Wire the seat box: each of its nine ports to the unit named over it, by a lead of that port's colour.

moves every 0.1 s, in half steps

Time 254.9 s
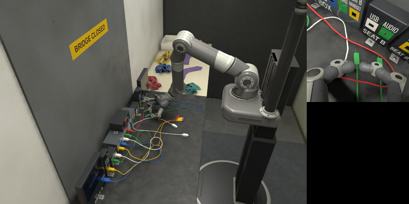C535 R483758578429568482466489593006t500483658i530617663m500512660r470622660e534619556

Rt500507496i500497502m500490495r500497503
Ri500498501m500489495r500493505
hold
R500500500500500500500t500508495i500498501m500488493
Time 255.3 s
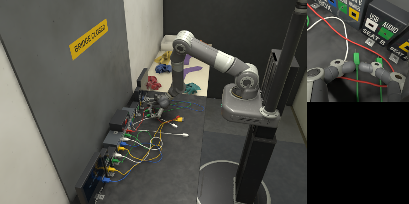C535 R483758578429568482466489593006t500483658i530614665m500512660r470621660e535619556

Rt500509495m500487493r500492506
Ri500498502m500486492
hold
R500500500500500500500t500510494i500498502m500484491r500494505
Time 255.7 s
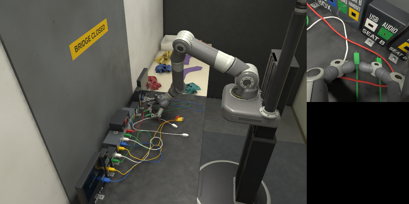C535 R483758578429568483466488593006t500483658i530613667m500512660r470618662e534619555

hold
Rt500511494i500499500m500483490r500492505
hold
Rt500513493i500499500m500482489
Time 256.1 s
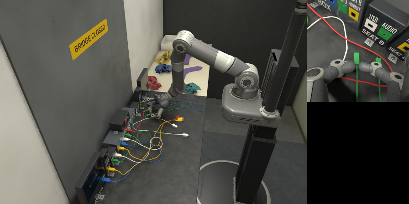C535 R483758578428568484466487593006t500483659i530610668m500511660r470615665e534618555

R500504497496500498500t500511493i500501500m500484490r500498502
R500506494493500498500t500505496i500506496m500493495r500500501
R502506496493500498500t500498498i500512491m500503498r500503498
Rt500496499i500512490m500507499r500505496
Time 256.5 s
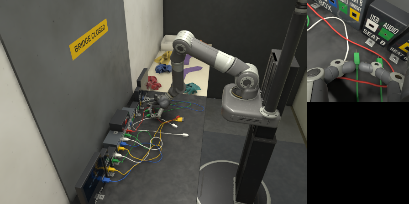C535 R483758577429568483466488593006t500483658i530615665m500512660r470618663e534619555

Rt500495500i500509492m500508500r500505495
Rt500497501m500506501r500507494
Rm500502501r500506495
Rr500505496
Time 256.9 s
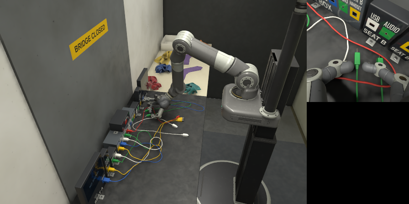C535 R483759577429568482466489593017t500479658i530624657m500519660r470624657e534619555

hold
Rr500499501
Rr500497502
R500500503r500500499
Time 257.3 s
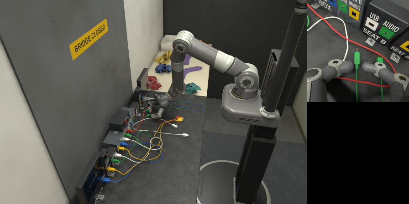C535 R483759578429568482466490594017t500479658i530624657m500519660r470627654e535619556

Rr500501499
R500502500r500500501
Rr500502498
hold
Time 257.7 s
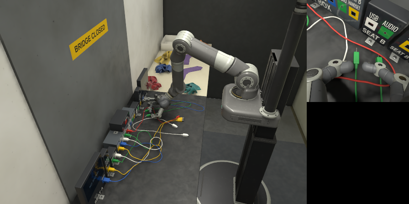C535 R483759578429568482466490594017t500479658i530624657m500519660r470626656e535619556

Rr500498501
hold
Rr500497502
Rt500505500m500495500r500499502
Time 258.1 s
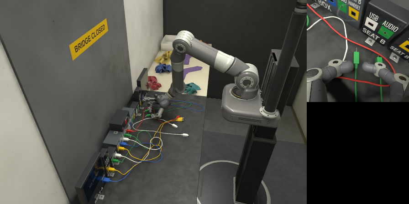C535 R484759578429568482466490594017t500479658i530624657m500519660r470626655e535619556

hold
Rt500505500m500495500
Rt500504500m500495500
Rt500504500m500495500
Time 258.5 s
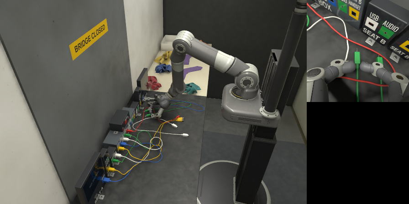C535 R484759578429568482466490594007t500484658i530624657m500513660r470626656e535619556

Rt500504500m500495500
Rt500504497i500499501m500492496r500498502
Rt500512492i500497503m500480487r500495504
Rt500520486i500494505m500469477r500492507
Rt500522485i500492506m500466474
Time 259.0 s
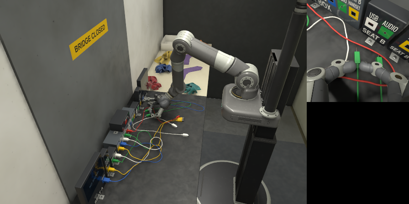C535 R484758578429568482466490594005t500484659i530622659m500513661r470624657e535619556

Ri500492506
Rt500522484i500492506r500493506
Rt500523484i500492505r500493506
Ri500492505r500492506
